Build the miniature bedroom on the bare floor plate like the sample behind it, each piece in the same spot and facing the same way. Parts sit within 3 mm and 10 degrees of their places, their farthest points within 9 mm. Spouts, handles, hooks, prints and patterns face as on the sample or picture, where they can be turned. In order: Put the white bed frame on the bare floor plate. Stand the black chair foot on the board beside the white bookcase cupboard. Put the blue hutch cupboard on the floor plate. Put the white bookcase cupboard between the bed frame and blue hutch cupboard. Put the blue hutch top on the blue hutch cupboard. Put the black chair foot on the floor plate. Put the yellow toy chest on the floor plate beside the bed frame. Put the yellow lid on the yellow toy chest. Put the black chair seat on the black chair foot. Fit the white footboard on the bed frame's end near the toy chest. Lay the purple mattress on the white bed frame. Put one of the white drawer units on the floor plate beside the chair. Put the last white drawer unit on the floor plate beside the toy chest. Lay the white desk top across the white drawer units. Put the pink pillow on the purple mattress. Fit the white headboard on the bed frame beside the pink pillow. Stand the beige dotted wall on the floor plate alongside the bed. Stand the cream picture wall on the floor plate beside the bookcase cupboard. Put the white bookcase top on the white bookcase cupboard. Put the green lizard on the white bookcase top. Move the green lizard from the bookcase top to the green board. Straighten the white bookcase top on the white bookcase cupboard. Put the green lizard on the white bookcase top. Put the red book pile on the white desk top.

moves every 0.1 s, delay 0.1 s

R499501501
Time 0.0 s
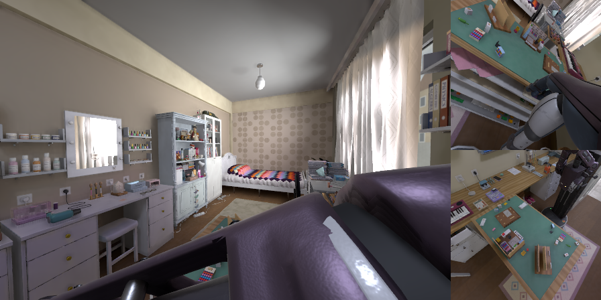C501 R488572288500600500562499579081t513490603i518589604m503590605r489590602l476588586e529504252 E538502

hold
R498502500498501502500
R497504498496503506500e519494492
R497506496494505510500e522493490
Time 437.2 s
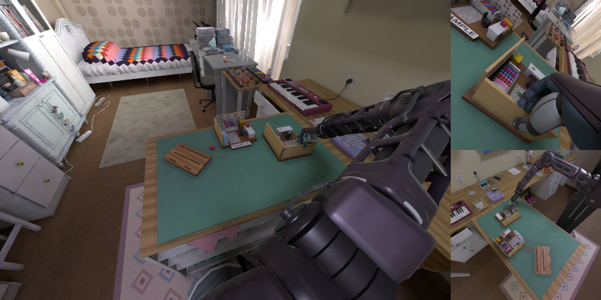C545 R593619377500600498479502598016t513524605i519553605m505554605r491534555l482533550e591534306 E462546

R499504501i501506502
R499500500
R499494500
R499485500
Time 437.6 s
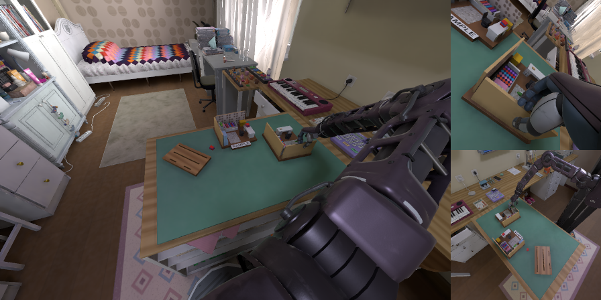C545 R593618377501600497479503598019t513524605i520556606m505556606r491534555l482533550e590533306 E462546

R498479499i500498499m500499499
R498485498i500496499m500498499
hold
hold
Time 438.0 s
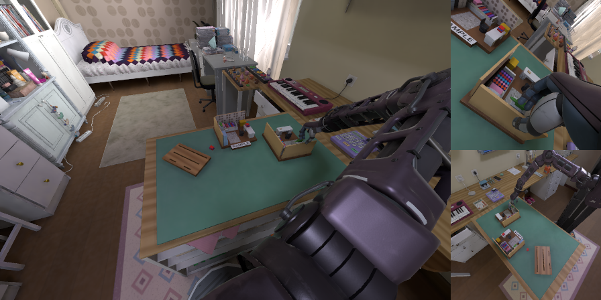C545 R593612377501600497479503598019t513524605i520556606m505555605r491534555l482533550e589528304 E462546

R500501500
R499501501
R500505507
R501510513
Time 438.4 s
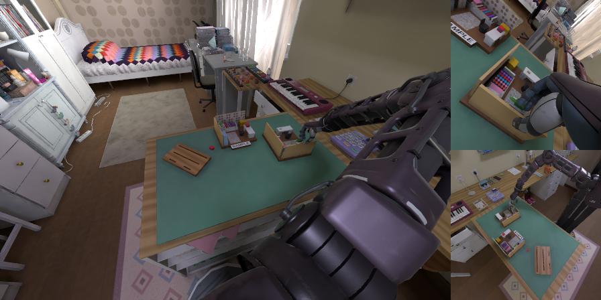C545 R593612377501600497479503598018t512524605i520554606m505555605r491534555l482533550e589528304 E462546

R502512512
R501511506
R500508501
R499505500
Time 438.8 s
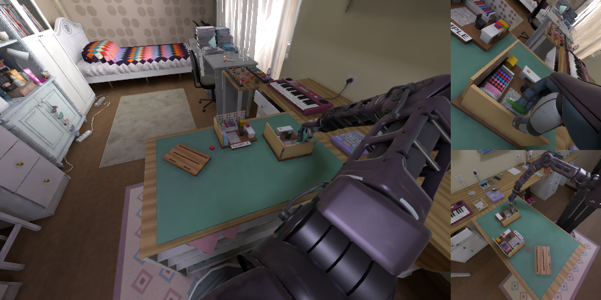C545 R594616381500600496479504598018t512524605i520554606m505555605r491534555l482533550e588534308 E462546

R498505499
R499506499
R499507498i500501500
R499508497
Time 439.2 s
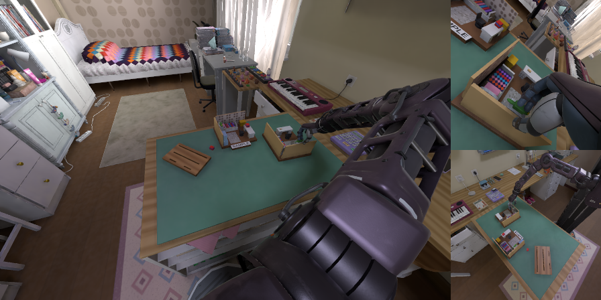C545 R594617382501600497479503598016t512524605i520553605m505553605r491534555l482533550e589535309 E462546

R499508497
R499509497i500503501
R499511498m500503502
R499512498i500504501
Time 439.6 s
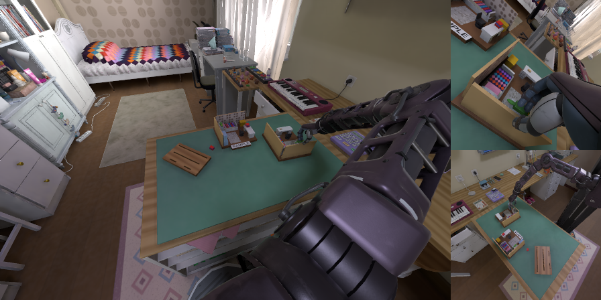C545 R594617382500600498479502598016t513524605i520552605m505553604r491534555l482533550e589535308 E462546

hold
Rm501504502
Ri501505502
Rm501505502
Ri501506502
Rm500505502
Ri501507502m500505502
R499511498
R499509498
R500507498i502507502m500505503
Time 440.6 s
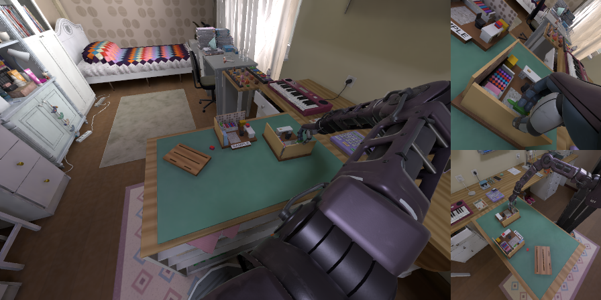C545 R594617382500600499479501598016t513524605i519553605m506554605r491534555l482533550e590536309 E462546

R500504498
R500502499i502507502
R499500499
R499494499
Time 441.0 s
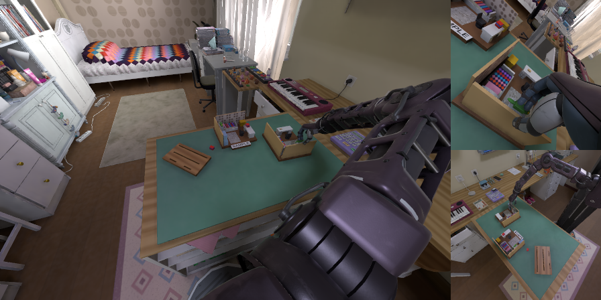C545 R594617381500600498479502598019t513524605i521557606m506555606r491534555l482533550e589534308 E462546

R499486499i499499500
R499485499i499495499m500499499
Rm500497498
R499499499i499496499m500496498
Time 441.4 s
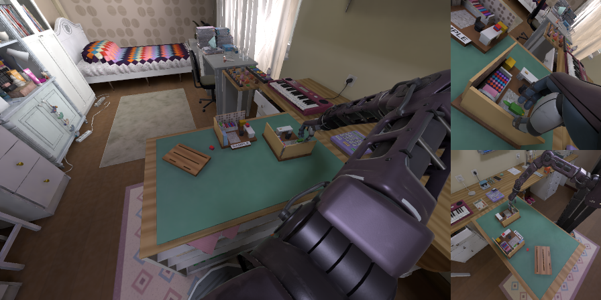C545 R594612381501600497479503598021t513524605i521558607m506558607r491534555l482533550e588530307 E462546

hold
hold
hold
R499491499e502496496
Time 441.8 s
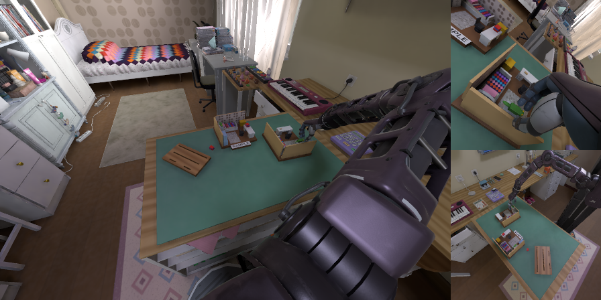C545 R594612381501600497479503598017t512524605i520554606m506554605r491534555l482533550e588530307 E462546

R499483500e500490495
R499486499
hold
hold
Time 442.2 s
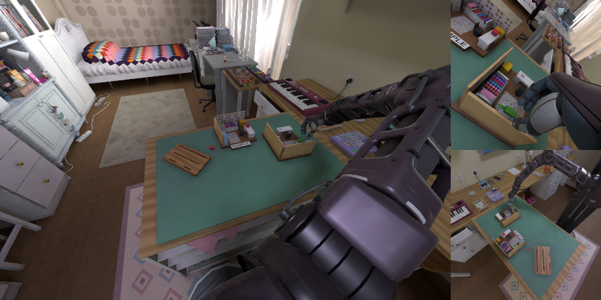C545 R594607381501600497479503598017t512524605i520554606m506554605r491534555l482533550e588527305 E462546

hold
hold
B500500501
B499499506
B497496517
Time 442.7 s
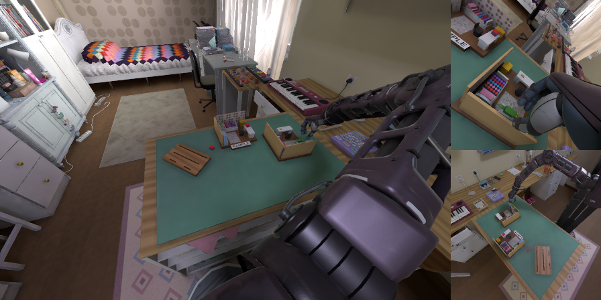C545 R594607381501600497479503598017t512524605i520554606m506554605r491534555l482533550e588527305 E462546

B494493530
B492490542
B491487552
B489485561
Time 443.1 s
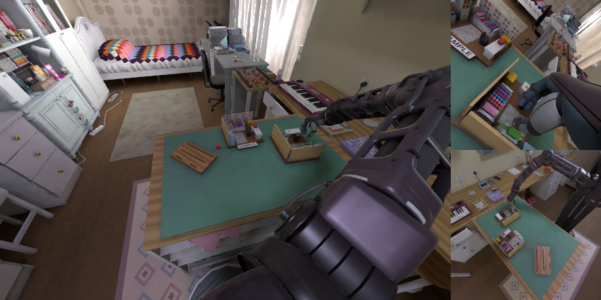C545 R594607381501600497479503598017t512524605i520554606m506554605r491534555l482533550e588527305 E462546

B488484567
B487483573
B487482576
B486481578
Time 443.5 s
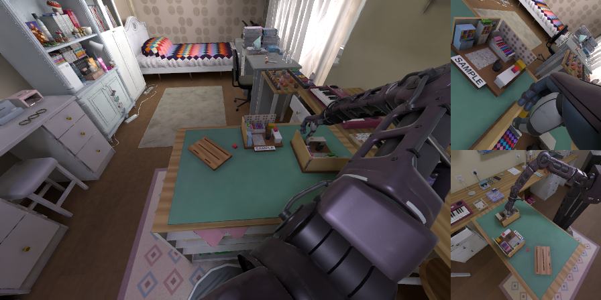C545 R591608381500600497479503598017t512524605i520554606m506554605r491534555l482533550e582526306 E462546

B487481577
B488483572
B488484567
B489485560
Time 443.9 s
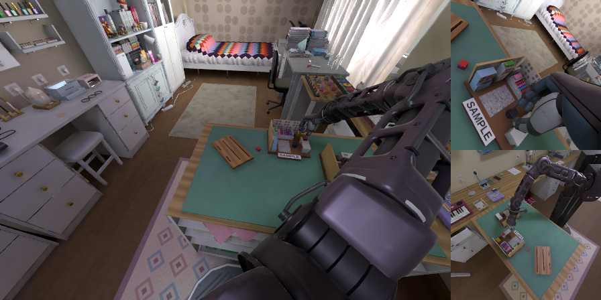C545 R590607381501600497478503598017t512524605i520554606m506554605r491534555l482533550e582525306 E462546

B491487551
B493490540
B494494529
B496497517
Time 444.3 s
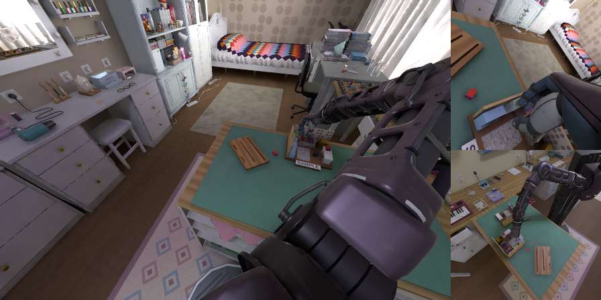C545 R590607381501600497478503598017t512524605i520554606m506554605r491534555l482533550e582525306 E462546

hold
hold
hold
hold
